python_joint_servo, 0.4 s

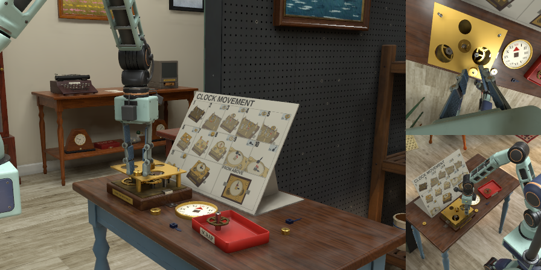R joints 12 33 38 118 -32 39 9, 431 141 101, 1 0 -100, 61 -79 0, 33. Torso joints 331. Base. Camera -32 -847 395, 55 81 -19, 83 -56 1
arm.servo_j([0.211, 0.576, 0.661, 2.058, -0.559, 0.680, 0.156])
arm.gripper.move(0.033)
torso.move(0.331)
base.move(0.000, 0.000, 0.000)

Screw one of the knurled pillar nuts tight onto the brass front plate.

arm.servo_j([0.377, 0.668, 0.877, 2.061, -0.759, 0.757, -0.599])
